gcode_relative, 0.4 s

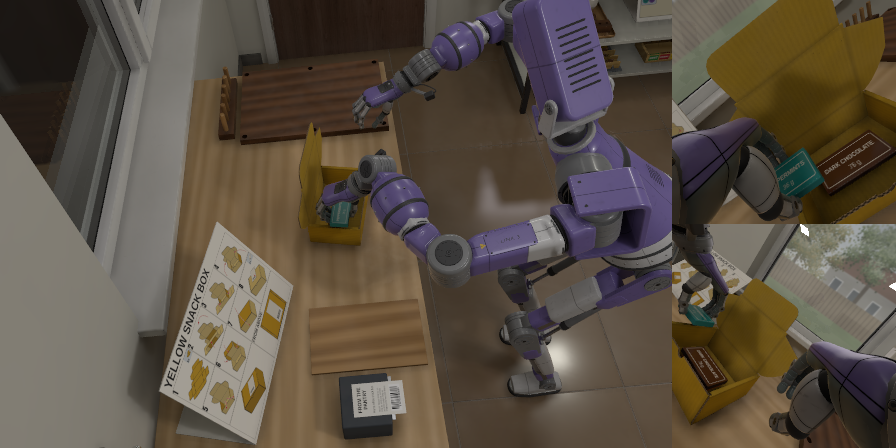R 548 -309 164, 36 11 -93, 89 27 37, 27, tips 15 26 124, 21 68 126, 4 68 125, -13 68 121. L 630 -27 122, 0 0 -100, -99 15 0, 43, tips 15 -17 125, 21 -75 125, 4 -75 125, -13 -75 122. Base. Camera 536 999 1429, 6 -60 -80, -100 -1 -7

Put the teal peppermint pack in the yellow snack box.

T1 G91 G1 X0.0 Y0.0 Z0.0 A0.0 B0.0 C0.0 S26.4
T2 G91 G1 X3.5 Y-76.9 Z-5.9 A0.2 B0.2 C-1.0 S28.3
